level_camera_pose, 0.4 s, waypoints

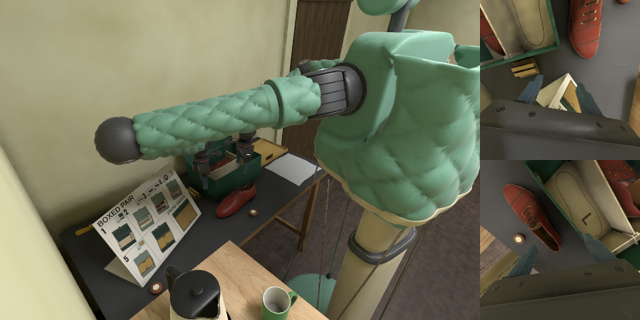R 17 720 1086, -11 99 2, -32 -5 95, 90. L -162 742 979, 0 100 0, 32 0 -95, 65. Base. Camera 1707, 1 53 85, 100 -1 0
R504680521489599502468495595090 L459685495500600500532500405065 B500500500

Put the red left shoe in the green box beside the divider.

R501691505499600499432500574090 L449693459500600500513500401065
